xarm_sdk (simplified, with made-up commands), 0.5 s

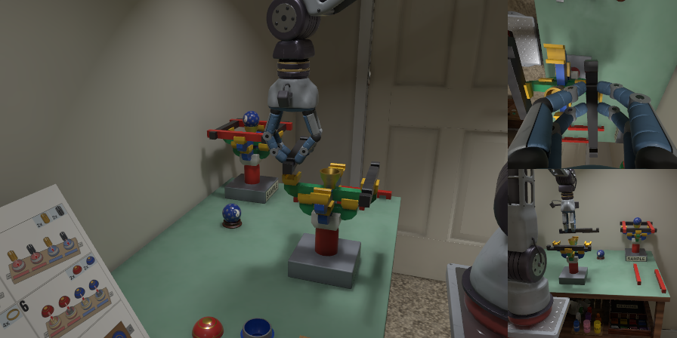R 707 -78 1032, 0 -2 -100, 100 10 0, 13, tips 18 -15 145, 18 14 145, -18 14 145, -18 -15 145. Base. Camera 494 672 1263, 35 -88 -32, -93 -36 -2
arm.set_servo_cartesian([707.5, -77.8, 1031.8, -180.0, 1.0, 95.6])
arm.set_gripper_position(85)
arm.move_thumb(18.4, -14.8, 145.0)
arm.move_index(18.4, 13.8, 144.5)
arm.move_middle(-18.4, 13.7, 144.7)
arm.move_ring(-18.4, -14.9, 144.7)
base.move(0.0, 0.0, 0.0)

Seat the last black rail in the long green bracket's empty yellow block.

arm.set_servo_cartesian([715.1, -53.4, 1018.4, -180.1, 0.5, 90.5])
arm.set_gripper_position(0)
arm.move_thumb(18.4, -2.5, 140.1)
arm.move_index(18.4, -2.8, 137.3)
arm.move_middle(-18.4, -3.2, 137.3)
arm.move_ring(-18.4, 2.6, 137.0)
base.move(0.1, 0.0, 0.0)
